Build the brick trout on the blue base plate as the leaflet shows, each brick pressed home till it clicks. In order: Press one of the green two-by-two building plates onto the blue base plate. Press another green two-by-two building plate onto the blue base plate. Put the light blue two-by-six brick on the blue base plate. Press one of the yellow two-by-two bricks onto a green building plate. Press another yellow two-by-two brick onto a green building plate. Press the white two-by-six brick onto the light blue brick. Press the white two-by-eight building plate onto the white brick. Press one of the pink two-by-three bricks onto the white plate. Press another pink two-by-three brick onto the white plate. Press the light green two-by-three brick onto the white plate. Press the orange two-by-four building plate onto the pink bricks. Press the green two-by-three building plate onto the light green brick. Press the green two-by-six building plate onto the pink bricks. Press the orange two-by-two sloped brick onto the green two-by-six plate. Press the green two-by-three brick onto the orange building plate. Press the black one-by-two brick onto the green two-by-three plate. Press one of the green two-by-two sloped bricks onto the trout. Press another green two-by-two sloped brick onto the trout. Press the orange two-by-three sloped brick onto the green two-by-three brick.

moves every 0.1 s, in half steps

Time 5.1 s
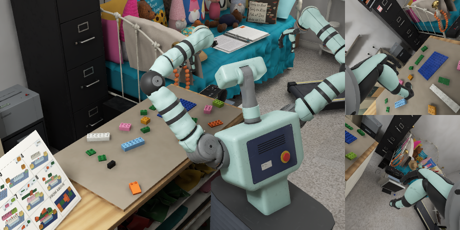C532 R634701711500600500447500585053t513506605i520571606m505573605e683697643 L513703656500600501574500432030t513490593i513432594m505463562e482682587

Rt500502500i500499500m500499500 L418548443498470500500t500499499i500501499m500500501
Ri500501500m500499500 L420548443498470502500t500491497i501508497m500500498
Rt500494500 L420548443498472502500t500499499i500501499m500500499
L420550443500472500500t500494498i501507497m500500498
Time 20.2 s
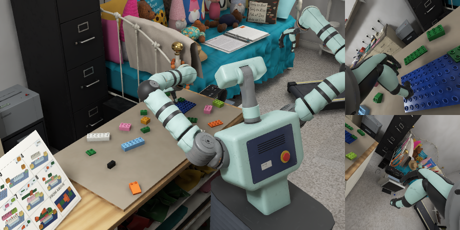C532 R634701711500600500447500585050t513508604i520570605m505571605e684697642 L494759685501600501595500469028t513488591i513433591m505464562e479704614

L420492419498470502500
L420494419498468502500
L420496419498468500500
L419496417498470500500
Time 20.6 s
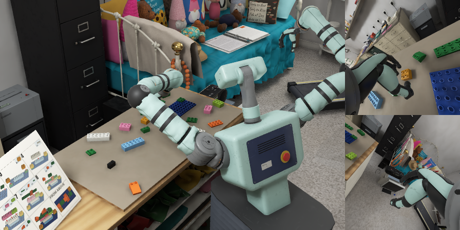C532 R634701711500600500447500585050t513508604i520570605m505571605e684697642 L476758667501600501600500491028t513488591i513433591m505464562e470701599

L421498417498470500500
L420498419498470502500
L420498419498470502500
L421502417498470500500
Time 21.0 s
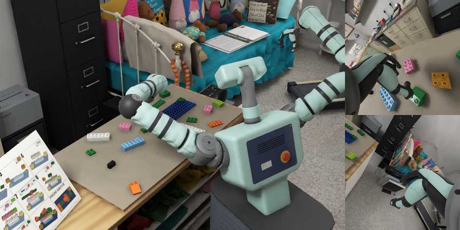C532 R634701711500600500447500585050t513508604i520570605m505571605e684697643 L459758650501600501599499514028t513489591i513433591m505464562e464702583

L421502417498470502500
L420502419498468502500
L420504419498468502500
L420504419500470502500
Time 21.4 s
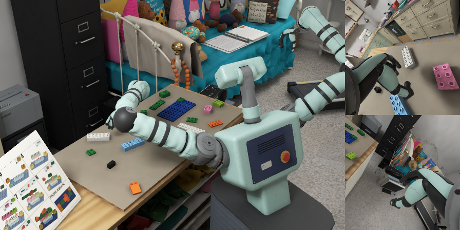C532 R634701711500600500447500585050t513508604i520570605m505571605e684697643 L441760632500600500593499536028t513489591i513433591m505464562e460706568

L422504419500470502500
L422506419498470500500
L422508419498470502500
L432506429500474502500
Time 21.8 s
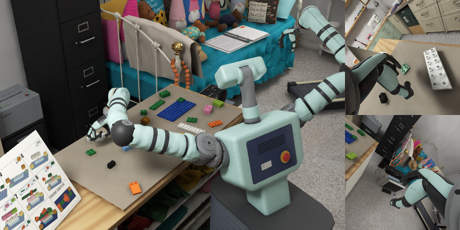C532 R634701711500600500447500585050t513508604i520570605m505571605e684697643 L424761616501600500583499556028t513489591i513433591m505464562e459712556

L446506442500480502500
L462504458498484502500
L475500473500490502500
L489498486500496502500
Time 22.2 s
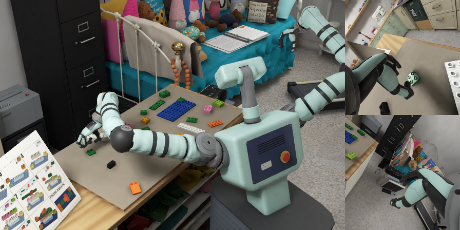C532 R634701711500600500447500585050t513508604i520570605m505571605e684697643 L416763608501600500577499564028t513489591i513433591m505464562e459715552

hold
hold
hold
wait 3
L502514500500498500500
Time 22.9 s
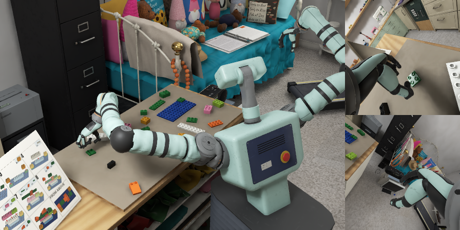C532 R634701711500600500447500585050t513508604i520570605m505571605e684697643 L416763608500600500577500564028t513489591i513433591m505464562e459716551

L504528503
L504532503
L504532499
L502524498
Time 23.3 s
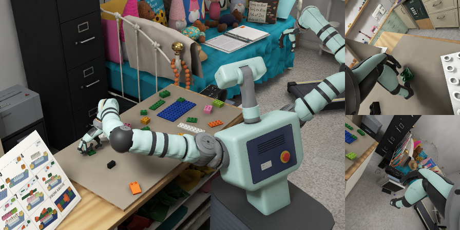C532 R634701711500600500447500585050t513508604i520570605m505571605e684697643 L417771608500600500576500564028t513489591i513433591m505464562e458717553

L500514498
L502508498
L502506498
hold
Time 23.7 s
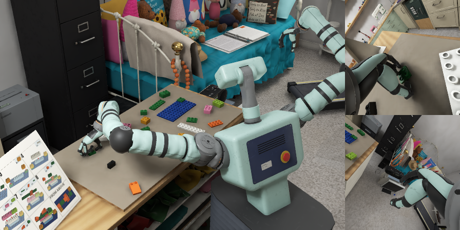C532 R634701711500600500447500585050t513508604i520570605m505571605e684697643 L417773608500600500577500564028t513488591i513432591m505464562e458717553

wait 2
Lt500497500i500503500
Lt501492500i501508501
Lt501488500i501512501
Lt501490500i501509500
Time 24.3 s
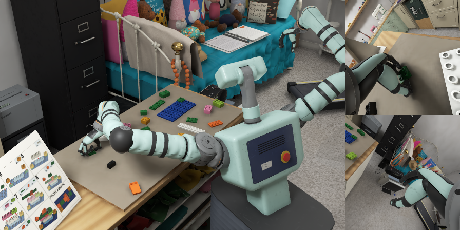C532 R634701711500600500447500585050t513508604i520570605m505571605e684697643 L416773608500600500577500564020t514482591i513436591m505464562e458717553

Lt500497499i501505499m500500499
Lt500494497i501510496m500500497
Lt501489495i503514494
Li502513495m500500497
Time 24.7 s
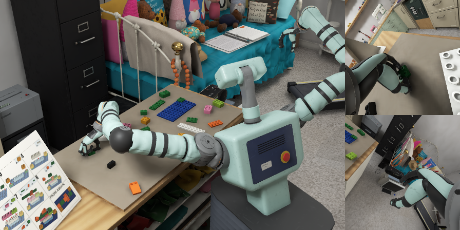C532 R634701711500600500447500585050t513508604i520570605m505571605e684697643 L416773608500600500576500564015t514479590i514439590m505464560e458717553

Lt502486495i503515494m500500497
hold
Li503516494m500500497
hold
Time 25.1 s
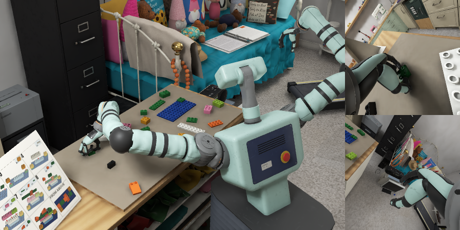C532 R634701711500600500447500585050t513508604i520570605m505571605e684697643 L417773608500600500577500564015t514479590i515439590m505464557e458717553

hold
L502494498m500500498
L502486500
L509474504500504500500
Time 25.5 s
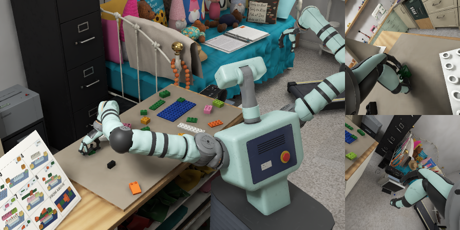C532 R634701711500600500447500585050t513508604i520570605m505571605e684697643 L417772608500600500577500564015t514479591i516440591m505464554e458717553

L520466510500508500500t501485494i501515494m500499498
L540468526500516500500
L557474542500524500500
L568476550500532500500
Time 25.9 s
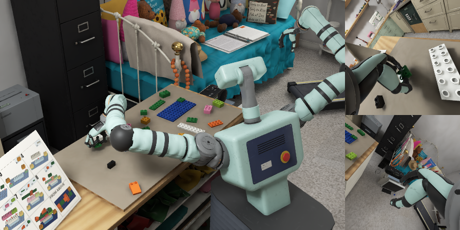C532 R634700711500600500447500585050t513508604i520570605m505571605e684697643 L425766614500600500584500555016t514480591i514440591m505463553e459715554

L575478554500534500500
L579480556500534498500
L579482556500536498500
L579484556500536498500
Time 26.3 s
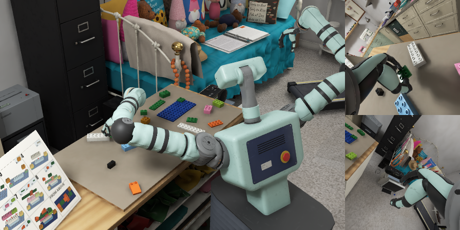C532 R634701711500600500447500585050t513508604i520570605m505571605e684697643 L441762627499600500595501530016t514480591i514440591m505463553e459711559

L579486556500536498500
L579490556500536498500
L579492556502536498500e510476551
L579492556502536498500
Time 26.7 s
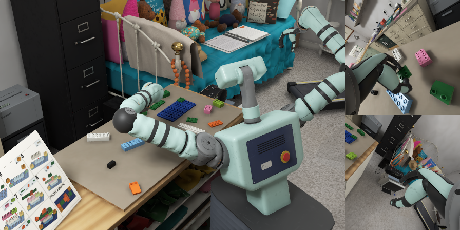C532 R634701711500600500447500585050t513508604i520570605m505571605e684697643 L459760640499600500600501503016t514480591i514440591m505463553e460706569

L577494556500536498500
L576500558500536498500
L578502558502536498500
L579506556502536498500
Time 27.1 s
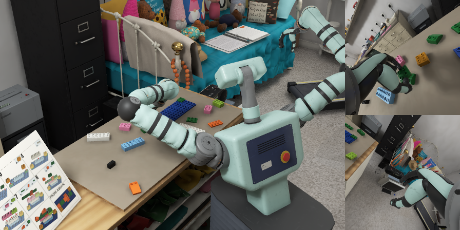C532 R634701711500600500447500585050t513508604i520570605m505571605e683697643 L476760653499600500597501476016t514480591i514440591m505463553e464702582

L577510556500536498500
L577512556500536498500
L575514556502534498500
L566514548502530498500
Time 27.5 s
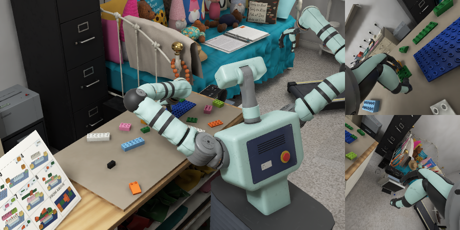C532 R634701711500600500447500585050t513508604i520570605m505571605e683697643 L491763664499600499589500454016t514480591i514440591m505463553e468702596

L553512539502526498500
L534514525502516498500
L518514512500508498500
L508508502
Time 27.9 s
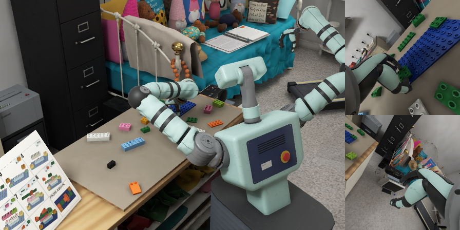C532 R634701711500600500447500585050t513508604i520570605m505571605e684697643 L501767671500600500581500441016t514480591i514440591m505463553e471705604

hold
L498498498
hold
hold
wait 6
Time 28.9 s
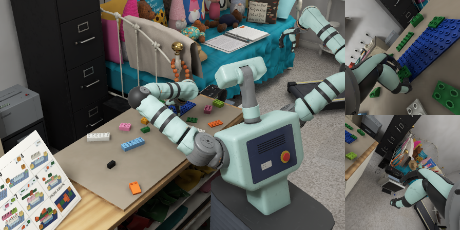C532 R634701711500600500447500585050t513508604i520570605m505571605e684697643 L501768671500600500580500440016t514480591i514440591m505463553e470705604

L497502495505502495500
L495506493508504489500
L497506493506504491500
L501506494
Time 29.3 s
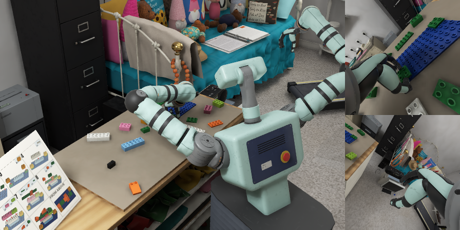C532 R634701711500600500447500585050t513508604i520570605m505571605e684697643 L501769671505600503579498438016t514480591i514440591m505463553e467707601

L500504498
L498504500
L498504500
L496504499
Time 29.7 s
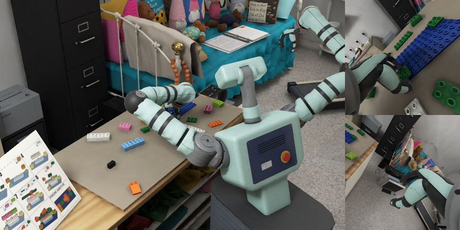C532 R634701711500600500447500585050t513508604i520570605m505571605e684697643 L501770671506600504578498438016t514480590i514440591m505463553e467708601

hold
L498502498
hold
hold
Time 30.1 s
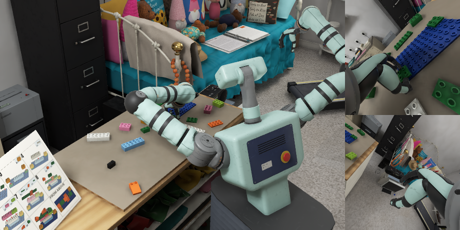C532 R634701711500600500447500585050t513508604i520570605m505571605e683697643 L501770671506600504578498438016t514480590i514440591m505463553e467708601

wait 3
L499498496
L501496496
hold
L503496496502498500500
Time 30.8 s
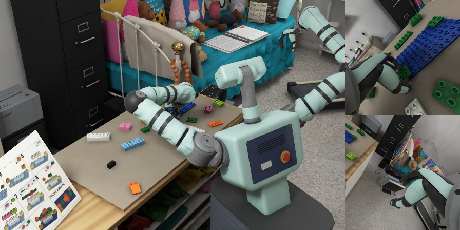C532 R634701711500600500447500585050t513508604i520570605m505571605e684697643 L501770671506600504579498438016t514480591i514440591m505463553e467708601

L503498496
L500500498
hold
L498500500
L500500498
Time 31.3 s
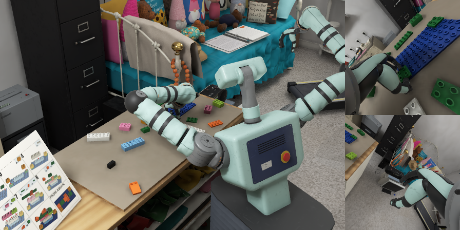C532 R634701711500600500447500585050t513508604i520570605m505571605e684697643 L501770671505600504579498439016t514480591i514441591m505463553e467708602

L503500496
hold
L500502498
hold
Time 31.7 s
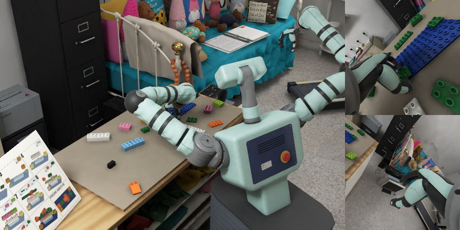C532 R634701711500600500447500585050t513508604i520570605m505571605e684697643 L501770671505600504579498439016t514480591i514440591m505463553e467708602

hold
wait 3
L500498498t500492497i501508498
L500496498t500501500i500501500
Li500499500
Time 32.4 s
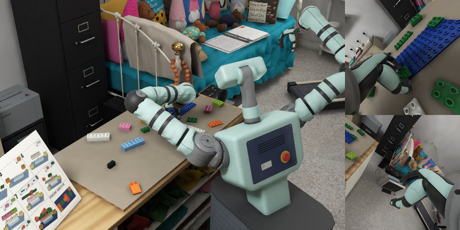C532 R634701711500600500447500585050t513508604i520570605m505571605e683697643 L501770671505600504579498439016t514480591i514440591m505463553e467708602

L500494498t500502500i500498500
L501484496t500502500i500497500
L501474496t500503501i500497500
L498480498t499504500m500501502
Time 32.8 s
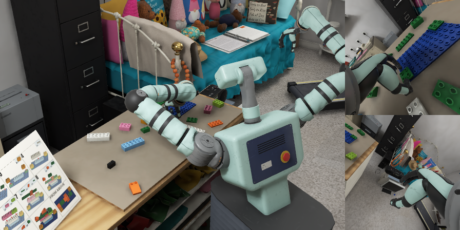C532 R634701711500600500447500585050t513508604i520570605m505571605e684697642 L501767671505600504579498439021t514483591i514437592m505463553e468707601

L498490498m500500505
Li499499500m500500505
Lm500500505
Lt500497500i500503500m500500506
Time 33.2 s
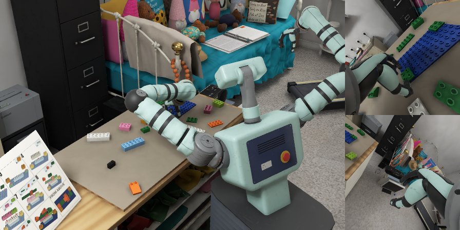C532 R634701711500600500447500585050t513508604i520570605m505571605e684697643 L501767671505600504579498439024t513486591i513436592m505463558e468706600

L498492498498500502500t501495500i501505500
L498488498497500504500m500500503
L496494497496500507500i501505500
L495500497494500509500i500505500
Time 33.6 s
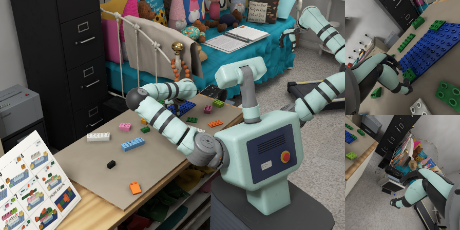C532 R634701711500600500447500585050t513508604i520570605m505571605e684697643 L500766671501600501579500439016t514481591i514442592m505463562e469705601

Lt500498500i500505500
Lt500497500i500505500
Lt500497500i500505500
Lt501496500i501505500
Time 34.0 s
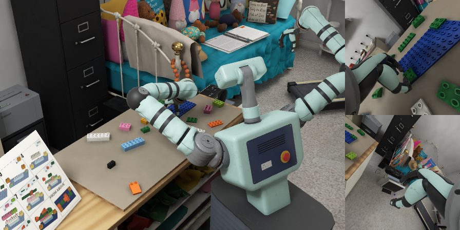C532 R634701711500600500447500585050t513508604i520570605m505571605e684697643 L500766671500600500579500439010t514478591i515448592m505463562e469705602

Li501505500
Lt500496500i500505500
Lt500496500i500505500
L499500496t500496500i501505500
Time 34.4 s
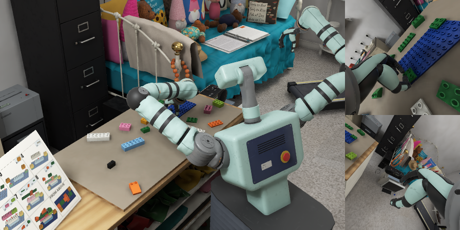C532 R634701711500600500447500585050t513508604i520570605m505571605e684697643 L500766671500600500579500439003t515474591i515453592m505463562e469705602

L499506496t500497500i501505500
L500512498t500496500
L500518498t500496499
L500520498t500495499
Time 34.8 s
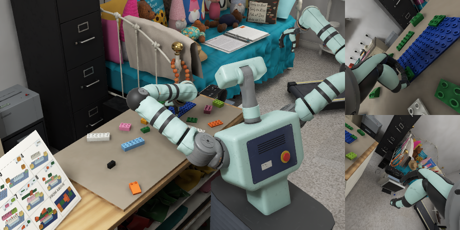C532 R634701711500600500447500585050t513508604i520570605m505571605e684697643 L500769671500600501579501439000t515469590i516458591m505463562e469706603

L498520498t500496500
L496520497
L495518497
hold
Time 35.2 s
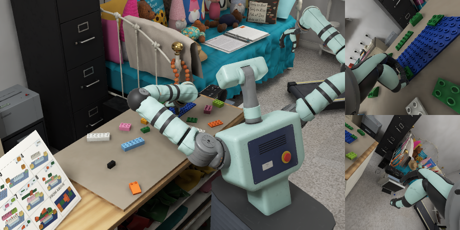C532 R635701711500600500447500585050t513508604i520570605m505571605e683697643 L501769671500600501579501439000t515467588i516457591m505463562e469707603

L494518499
hold
Lt500501501i500502499
Lt501493497i501509494m500500498
L495514497t502490496i502511492
L495494497t501497501i501502498
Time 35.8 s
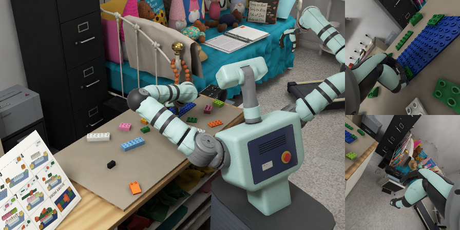C532 R634701711500600500447500585050t513508604i520570605m505571605e683697643 L501770671500600501579500439000t515467587i517459590m505463561e469707603

L496474497t498510505i498486502m500500501
L498462498t498521503i497477502
L501462494i496476502m500500502
L503476495t499514501i497483500
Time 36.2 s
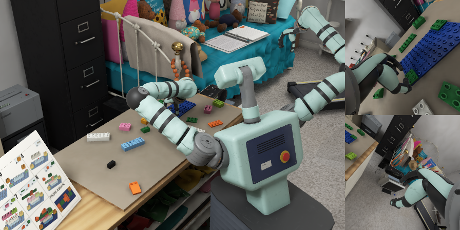C532 R634701711500600500447500585050t513508604i520570605m505571605e683697643 L500764671500600500579500439019t513483591i515440592m505463562e470704601

Lt499507499
L498498500
hold
Lt501501500
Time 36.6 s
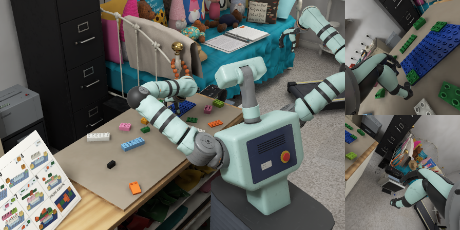C532 R634701711500600500447500585050t513508604i520570605m505571605e684697643 L500763671500600500579500439030t512489591i513431591m505463563e470703601

hold
Lt501501501i500500501
Lt501503506i500495507m499499509
Lt502510512i502487513m499492527
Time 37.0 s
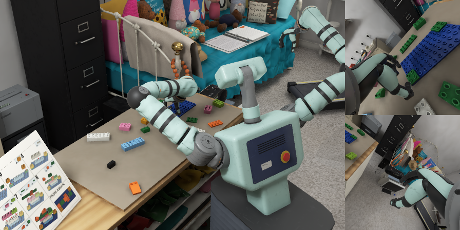C532 R634701711500600500447500585050t513508604i520570605m505571605e684697642 L500763671500600500579500439032t513491592i513430594m505463564e470703601

Lt501516512i504481511m499469540
Lt499517507i506487506m501450533
Lt500511501i504497501m501461516
Lt499505499i504499500m501475502
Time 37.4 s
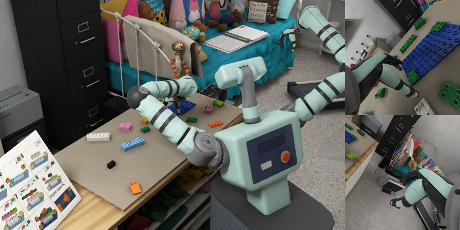C532 R634701711500600500447500585050t513508604i520570605m505571605e684697643 L500763671500600500579500439079t514509604i518412605m505422606e470703601

Lm500488499
hold
Lt499501500m500496500
hold
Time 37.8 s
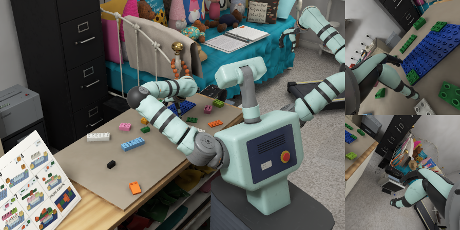C532 R634701711500600500447500585050t513508604i520570605m505571605e684697643 L500763671500600500579500439081t513510603i520411604m505410605e470703601

L496496491t500490501i500506501m500507500
L486492479500504500500t500488501i500511501m500512500
L474486466500506500500t500487501i500513501m500512500
L464482454500508500500i500512500m500512500
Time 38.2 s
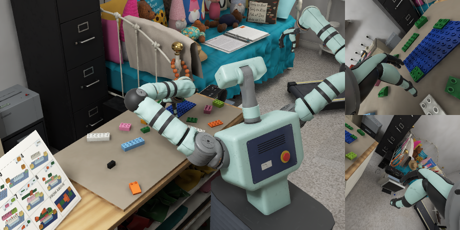C532 R634701711500600500447500585050t513508604i520570605m505571605e684697643 L497762667500600500578500437067t513501605i520421605m505421605e467704596

L455480440500510500500t500494499i500504500m500505500
L445480428500512500500t500497498i500504500m500505500
L440482423500512500500t500501500i500503500m500503500
L438486420498512500500t500489500i499510499m500510499
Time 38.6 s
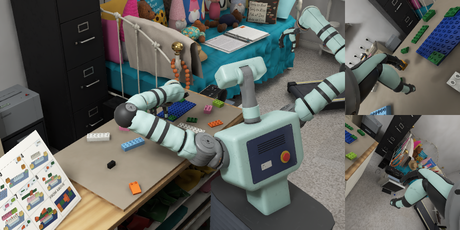C532 R634701711500600500447500585050t513508604i520570605m505571605e684697643 L485758653500600501572501430055t513495605i520428606m505428605e459708574

L436490420498514500500t500499500i499500500m500501500
L436496420498514500500t501486499i499504500m500505499
L438502420498512500500t500502499i500497500m500497500
L438508420500512500500t500503500
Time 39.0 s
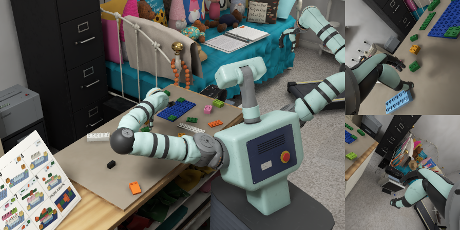C532 R634701711500600500447500585050t513508604i520570605m505571605e684697643 L473757637500600501565500424043t513487605i519432605m505432605e460718546

L443508428500512502500
L453508440498510502500
L464508454498508500500t500501500
L476506469500506500500
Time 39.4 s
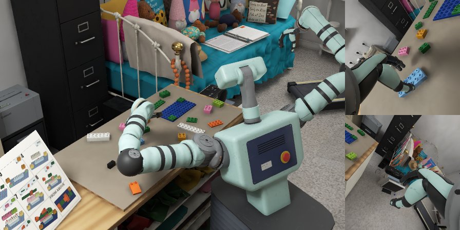C532 R634701711500600500447500585050t513508604i520570605m505571605e683697643 L461760622500600501558501418050t513492605i520430605m505430605e467724528

L487502481e507514485
L496498491
hold
hold
hold
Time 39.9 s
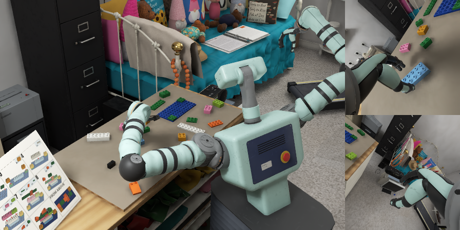C532 R634701711500600500447500585050t513508604i520570605m505571605e684697643 L459761620500600501557501418050t513492605i520430605m505430605e468726526

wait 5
L502498500
hold
hold
hold
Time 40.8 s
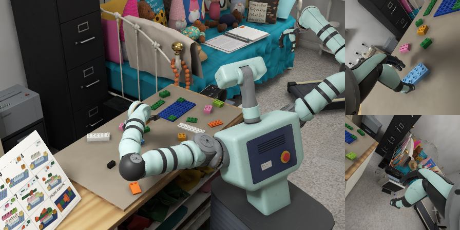C532 R634701711500600500447500585050t513508604i520570605m505571605e684697643 L459761620500600501557501418050t513492605i520430605m505430605e468726526

L502506498498500500500t500495500i500506500m500505500
L504518501t500489500i500511500m500511500
L504524501t500488500i500512500m500512500
L502522498t500489500i500511500m500511500
